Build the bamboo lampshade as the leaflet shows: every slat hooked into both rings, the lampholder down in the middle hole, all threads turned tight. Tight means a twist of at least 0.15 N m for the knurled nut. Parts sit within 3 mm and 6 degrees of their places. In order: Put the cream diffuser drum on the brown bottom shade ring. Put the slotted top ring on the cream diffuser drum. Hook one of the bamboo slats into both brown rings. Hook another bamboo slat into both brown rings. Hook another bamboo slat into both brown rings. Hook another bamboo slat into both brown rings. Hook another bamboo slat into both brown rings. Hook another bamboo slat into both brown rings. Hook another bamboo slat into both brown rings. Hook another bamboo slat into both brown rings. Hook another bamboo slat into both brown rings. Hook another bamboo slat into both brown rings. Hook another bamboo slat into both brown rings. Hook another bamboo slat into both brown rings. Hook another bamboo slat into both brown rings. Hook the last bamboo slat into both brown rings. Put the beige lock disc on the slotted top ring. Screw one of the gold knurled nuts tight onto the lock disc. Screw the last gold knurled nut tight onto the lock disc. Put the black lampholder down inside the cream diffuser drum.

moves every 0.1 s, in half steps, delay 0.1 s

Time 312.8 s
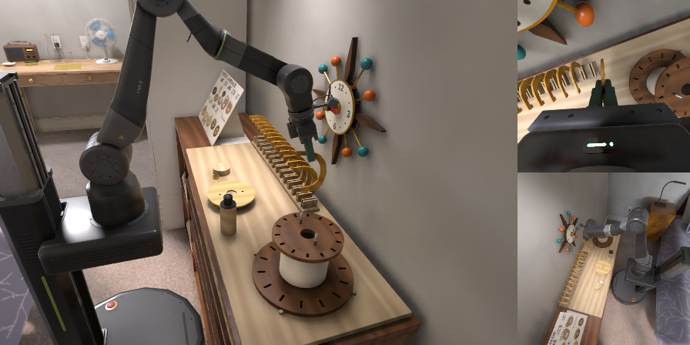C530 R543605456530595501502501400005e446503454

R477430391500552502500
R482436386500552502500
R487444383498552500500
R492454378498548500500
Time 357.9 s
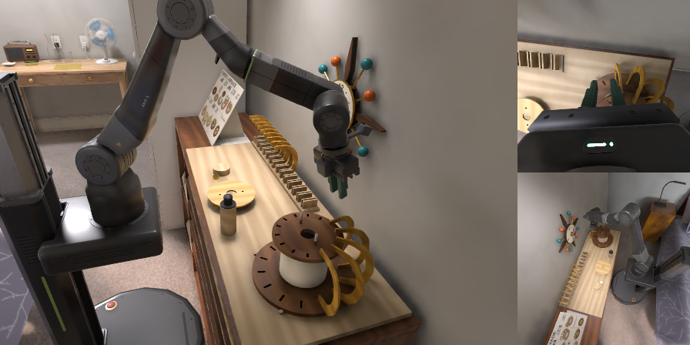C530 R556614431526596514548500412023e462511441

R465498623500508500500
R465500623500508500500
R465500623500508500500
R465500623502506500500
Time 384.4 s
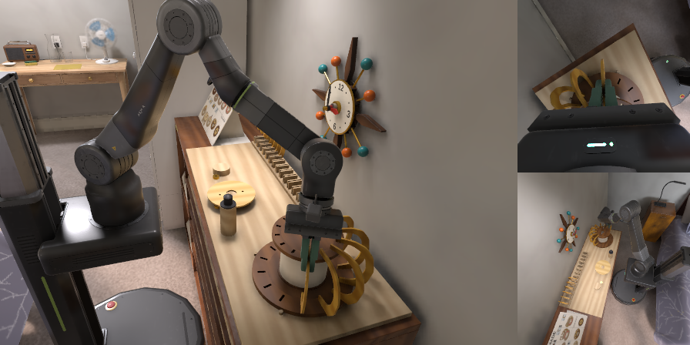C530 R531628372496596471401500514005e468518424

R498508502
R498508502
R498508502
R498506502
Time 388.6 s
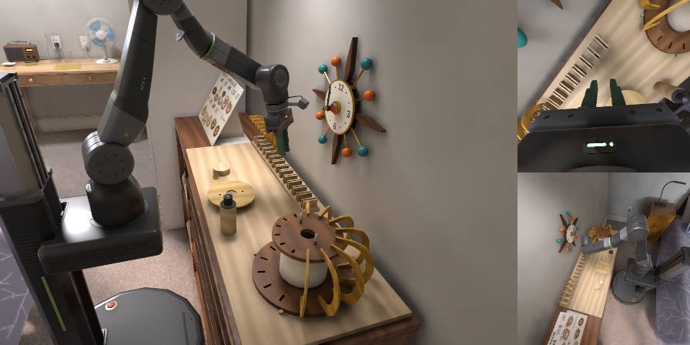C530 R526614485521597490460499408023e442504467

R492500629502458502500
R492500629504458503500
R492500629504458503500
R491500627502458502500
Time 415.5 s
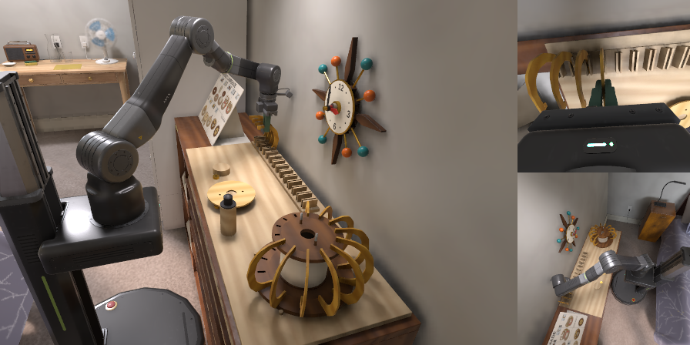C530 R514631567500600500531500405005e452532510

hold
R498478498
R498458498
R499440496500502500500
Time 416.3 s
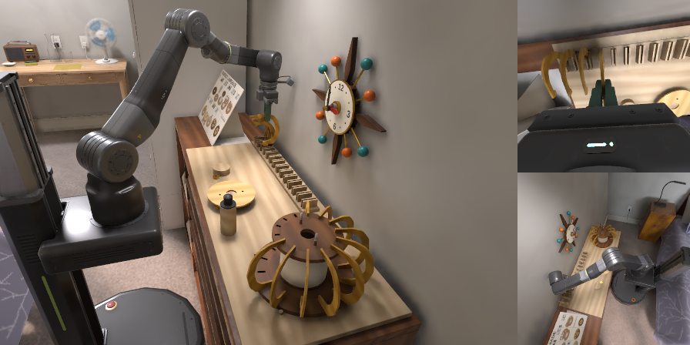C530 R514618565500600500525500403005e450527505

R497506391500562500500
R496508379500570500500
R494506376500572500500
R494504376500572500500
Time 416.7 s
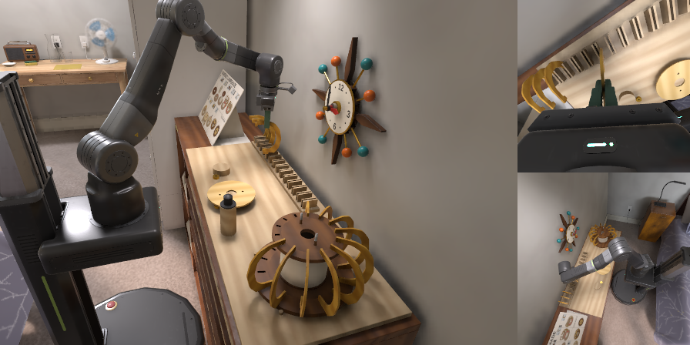C530 R513619540500600500476500403005e447515490

R495504374498572500500
R495502374498572500500
R495500374498572500500
R494498376500572500500
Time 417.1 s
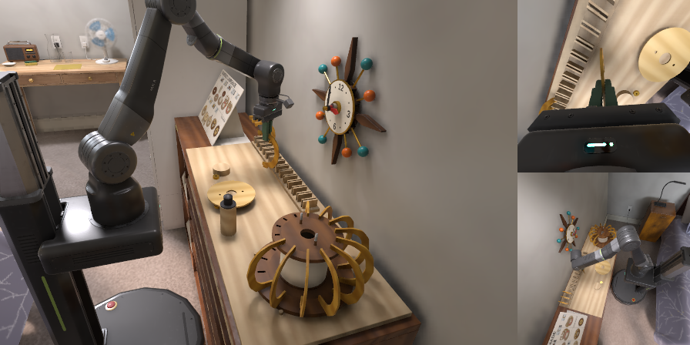C530 R512620517500600500434500425005e445509479

R494498376500574500500
R494496376498574500500
R494494376498574500500
R494490376500574500500
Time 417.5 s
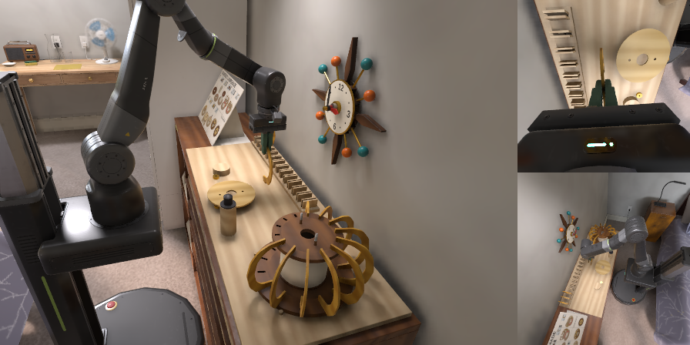C530 R512620490500600501404500471005e442504467

R494488376500576500500
R494486376498576502500
R494484376498574502500
R496486377498572500500
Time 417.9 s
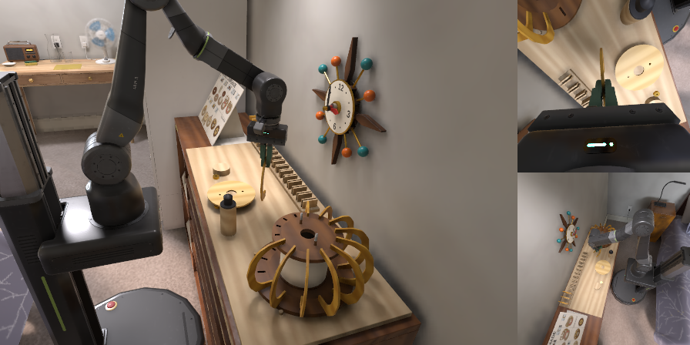C530 R511617463500600501404499528005e439501455

R496492377498572500500
R496500377498570500500
R496506377498566500500
R496514379498562502500
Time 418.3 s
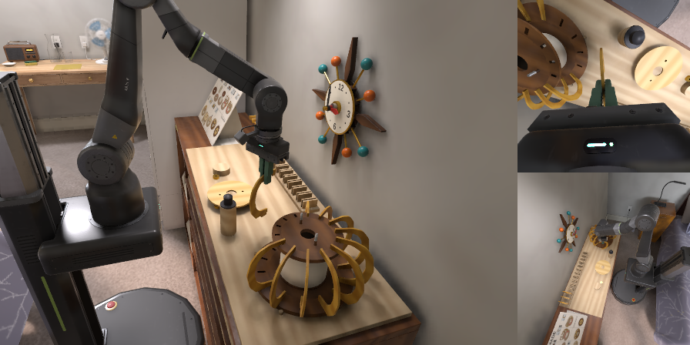C530 R510616436500600501432499574005e438500446

R496520381498558502500
R498524387498554500500
R498522400498546500500
R497522422498534500500
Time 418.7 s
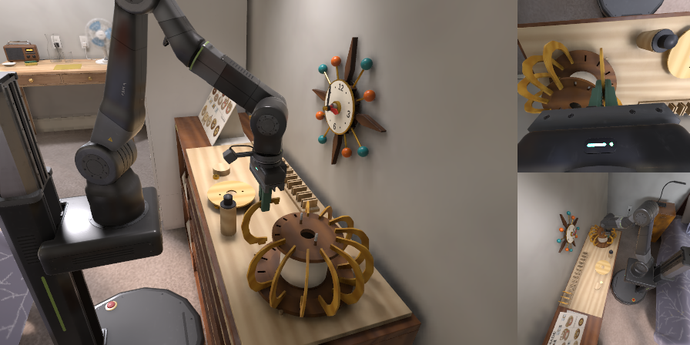C530 R509621408500600501476499597005e445503435

R499522445498524500500
R500522471498514500500
R500522490
hold
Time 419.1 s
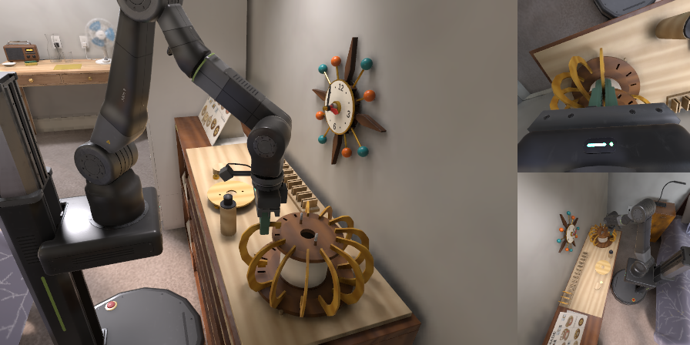C530 R509625398500600501491499600005e448505431

R500502502
hold
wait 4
R497500504
hold
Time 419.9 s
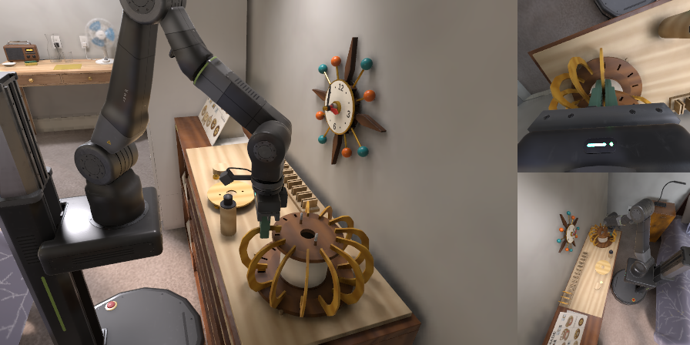C530 R509627397500600500491500600005e450505431

hold
hold
R498500502
R498502502
R498506502
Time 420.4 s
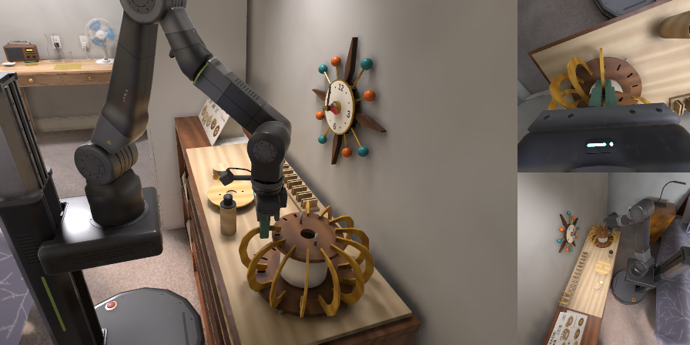C530 R509627398500600500491500600005e450505431

R498508502
R498508502
R498508502
R498508502
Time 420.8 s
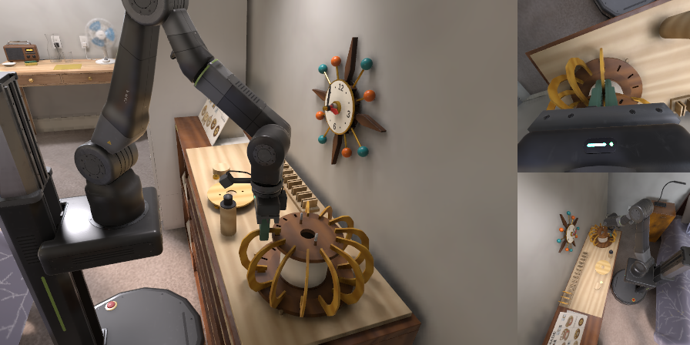C530 R509629398500600500491500600005e451506430

R498508502
R498506502
R498504502
R498504502
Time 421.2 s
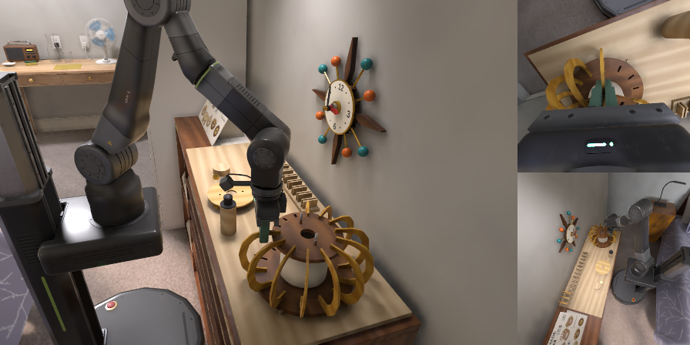C530 R509631398500600500491500600005e452506430

hold
hold
R500498502
hold
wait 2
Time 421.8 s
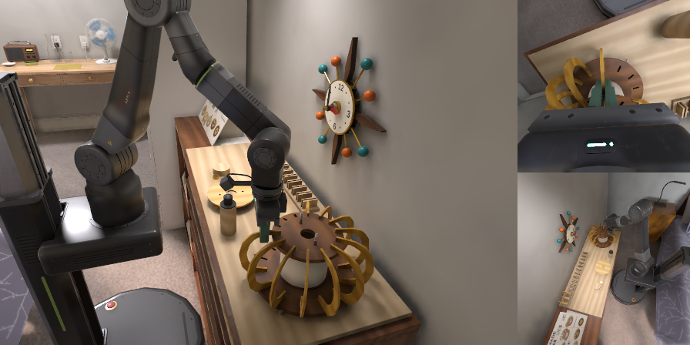C530 R509631398500600500491500600005e452506430

R498500500500500500515
hold
hold
hold
hold
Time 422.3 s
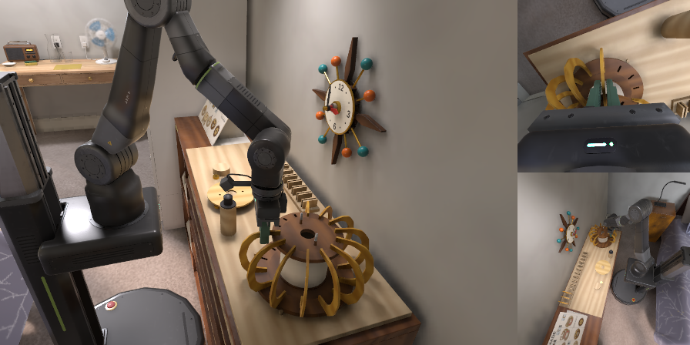C530 R509631398500600500491500600019e452506430

R498498502
hold
R498484502
R498466502
R497442505
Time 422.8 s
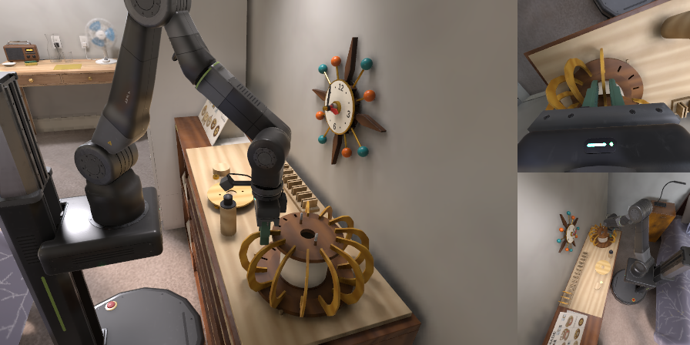C530 R509629398500600500491500600020e450505431

R498424512500496500503
R499430535500482500500
R500456561500466500500
R500480592500452500500
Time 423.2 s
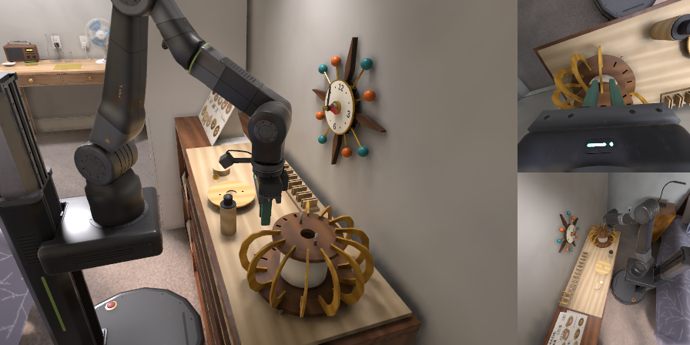C530 R509615403500600500482500598022e441501436

R499494616500440500500
R499498628500432500500
R500500631500430500500
R500500631502430500500
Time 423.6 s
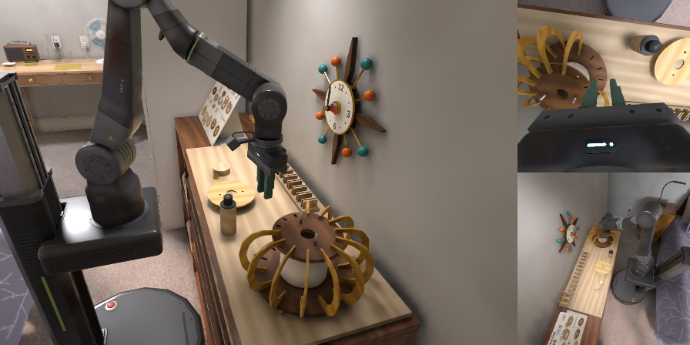C530 R509614428500600499440501580023e436499445

R500500631502428500500
R500500631502428500500
R500502631502430500500
R500502631502430500500
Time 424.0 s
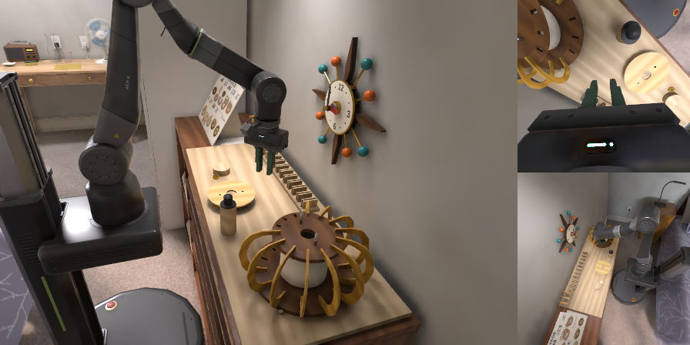C530 R509614452500600499410500544023e435499451

R502500631502430500500
R502500631502430500500
R503500629502430500500
R501500629502430498500
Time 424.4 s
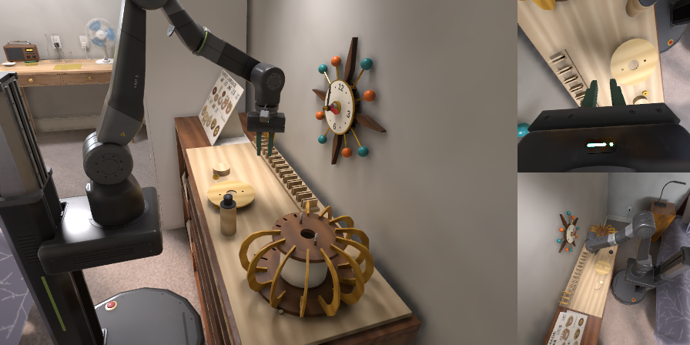C530 R510614481500600499400500493023e437501461

R500502631502430500500
R500500631502428500500
R502500631502428500500
R503500629502430500500
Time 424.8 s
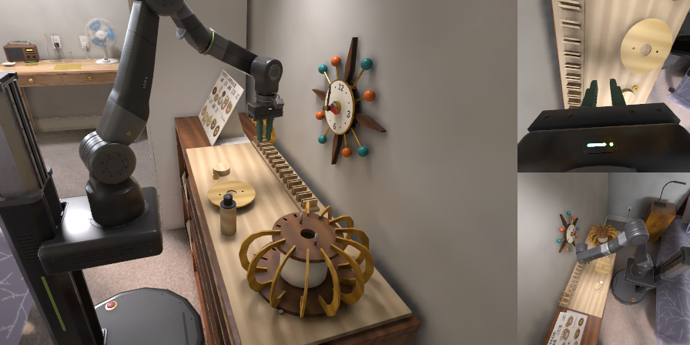C530 R510614509500600499418500443023e440505474

R503500629502430500500
R501500629502430500500
R501500629502430500500
R501500627502430500500
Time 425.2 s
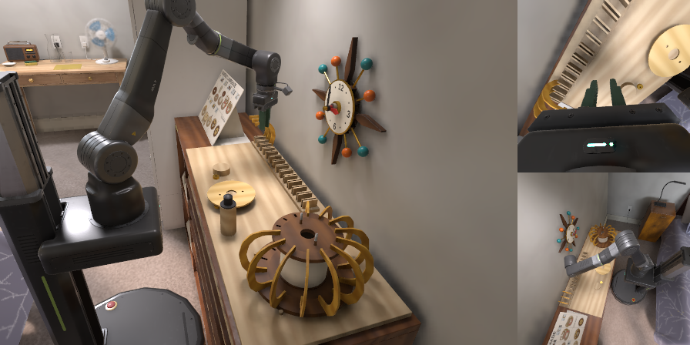C530 R510614541500600499464499407023e445515493

R501500627502432500500
R501500616502438498500
R500502602502444498500
R499516573502456500500
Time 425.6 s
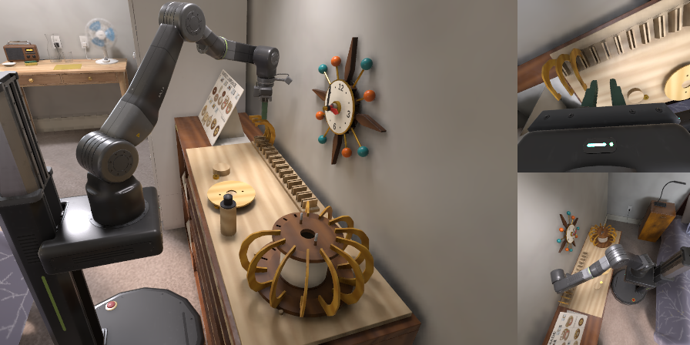C530 R511615565500600499507499400023e447525505

R501536547502472500500
R501552525502486500500
R498560508
R498554498
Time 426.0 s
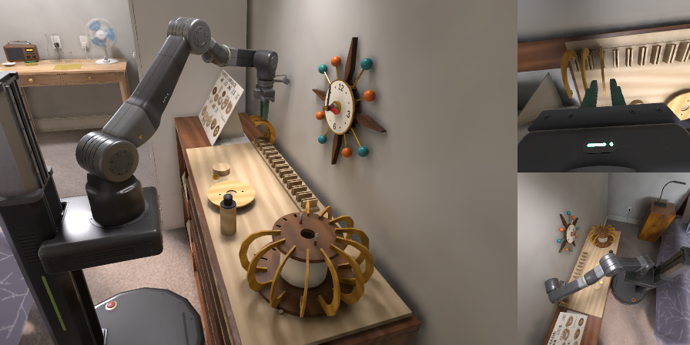C530 R511622577500600500531500405023e450534514

R499538496500500498477
R499518496
R498504498
hold
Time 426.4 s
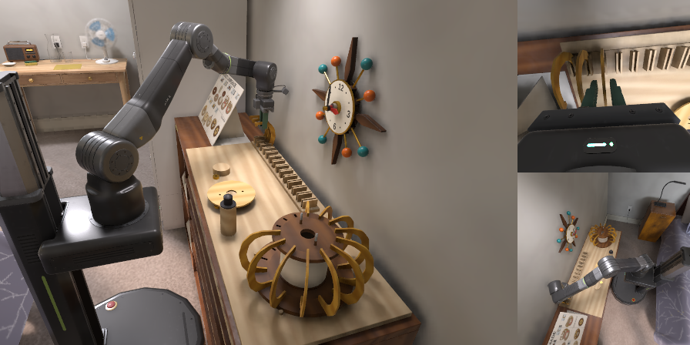C530 R511631578500600500531500405023e451537516

hold
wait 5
R499496496
hold
R499498496
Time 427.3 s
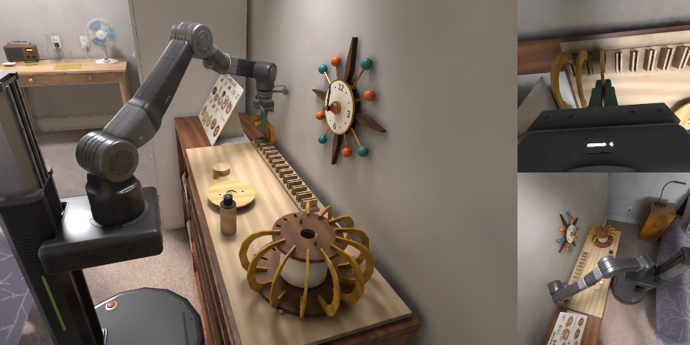C530 R511631577500600500531500405005e451537515

hold
hold
R498478498
R499458496
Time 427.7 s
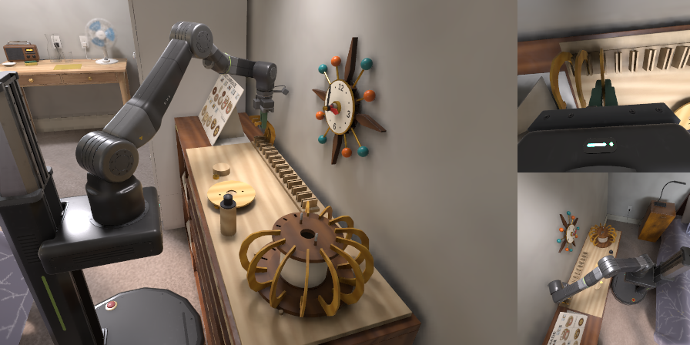C530 R511631577500600500531500405005e451537515

R499438494
R500432488500496500500
R500446469500488500500
R497472444500478500500
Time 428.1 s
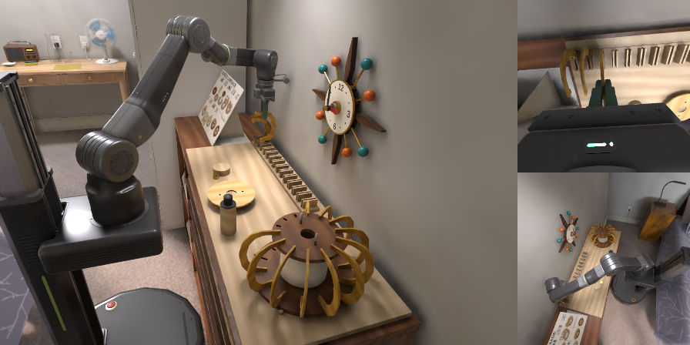C530 R511618576500600500533500406005e449532512

R497490414500466500500
R495500391500454500500
R496504379500450500500
R496506377498450500500
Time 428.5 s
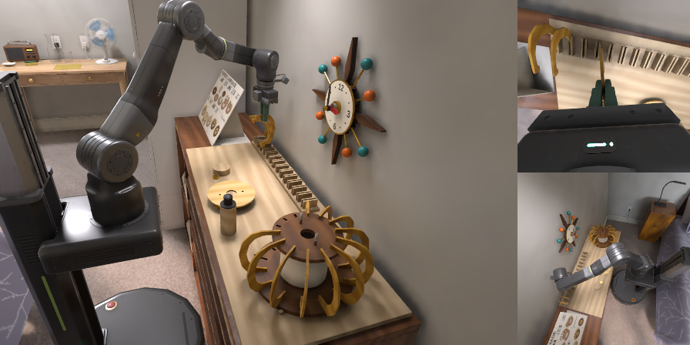C530 R510617553500600501562501422005e446519497

R496506377498448500500
R496504377498448500500
R497504375498448500500
R499504375498448500500
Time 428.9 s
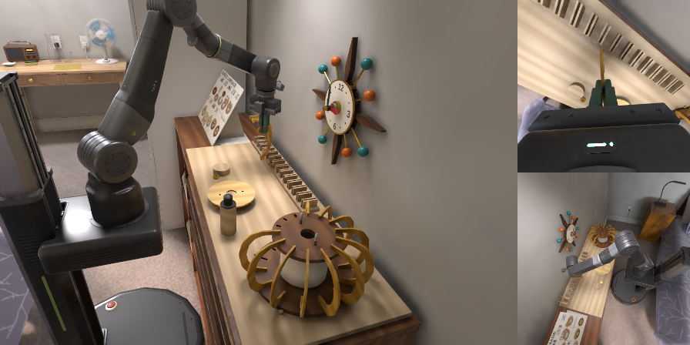C530 R510618529500600500585500447005e444512487

R498504377500448500500
R496504377500446500500
R496504377498444500500
R496504377498444500500
